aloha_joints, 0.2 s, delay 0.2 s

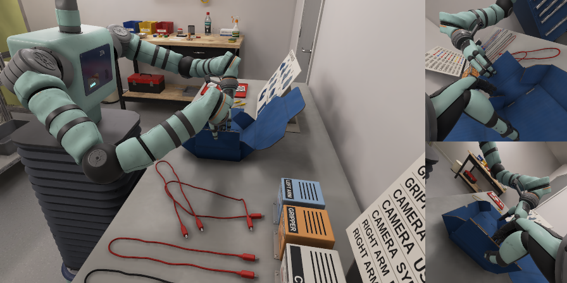R joints 51 37 -27 90 117 -92 -18, 507 -88 132, 1 22 -98, 6 97 22, 20, tips 13 24 104, 17 56 105, 4 57 105. L joints 65 30 -42 83 106 -89 -4, 524 16 124, -1 -1 -100, -15 99 0, 81, tips 13 9 104, 18 -87 105, 3 -87 105. Torso joints 270. Base. Camera 584 -822 532, -11 86 -50, 99 13 1
[1.132, 0.531, -0.727, 1.441, 1.858, -1.547, -0.062, 1.00, 0.013, 0.009, 0.104, 0.018, -0.087, 0.105, 0.003, -0.087, 0.105, 0.892, 0.646, -0.466, 1.569, 2.048, -1.602, -0.307, 0.25, 0.013, 0.024, 0.104, 0.017, 0.056, 0.105, 0.004, 0.057, 0.105, 0.270, 0.000, 0.000, 0.000]

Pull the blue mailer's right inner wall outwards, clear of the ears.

[1.131, 0.531, -0.727, 1.441, 1.858, -1.546, -0.062, 1.00, 0.013, 0.009, 0.104, 0.018, -0.087, 0.105, 0.003, -0.087, 0.105, 0.891, 0.646, -0.466, 1.570, 2.047, -1.601, -0.307, 0.15, 0.013, 0.027, 0.104, 0.017, 0.051, 0.105, 0.004, 0.052, 0.105, 0.270, 0.000, 0.000, 0.000]
